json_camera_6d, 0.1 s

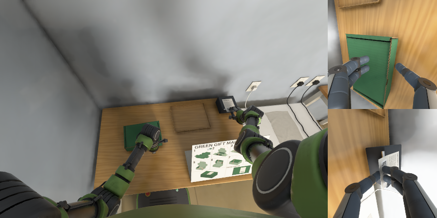R 489 13 1082, -9 -35 93, -7 -93 -36, 0, tips 0 -9 145, 12 8 147, -12 8 146. L -69 203 948, -7 9 99, 13 99 -8, 58, tips 0 38 145, 12 -37 146, -12 -37 147. Base. Camera 1023, 0 -51 -86
{"right": {"position": [0.489, 0.013, 1.082], "rotation": [-0.993, 0.098, -0.063, -0.069, -0.931, -0.358], "gripper": 0.000, "thumb": [0.000, -0.009, 0.145], "index": [0.012, 0.008, 0.147], "middle": [-0.012, 0.008, 0.146]}, "left": {"position": [-0.069, 0.203, 0.948], "rotation": [0.989, -0.126, 0.076, 0.132, 0.988, -0.077], "gripper": 0.058, "thumb": [0.000, 0.038, 0.145], "index": [0.012, -0.037, 0.146], "middle": [-0.012, -0.037, 0.147]}, "base": [0.000, 0.000, 0.000]}

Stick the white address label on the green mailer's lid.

{"right": {"position": [0.489, 0.013, 1.083], "rotation": [-0.993, 0.098, -0.063, -0.069, -0.932, -0.356], "gripper": 0.000, "thumb": [0.000, -0.002, 0.143], "index": [0.012, 0.000, 0.144], "middle": [-0.012, 0.003, 0.144]}, "left": {"position": [-0.069, 0.203, 0.948], "rotation": [0.989, -0.126, 0.075, 0.132, 0.988, -0.077], "gripper": 0.059, "thumb": [0.000, 0.039, 0.146], "index": [0.012, -0.037, 0.146], "middle": [-0.012, -0.037, 0.147]}, "base": [0.000, 0.000, 0.000]}
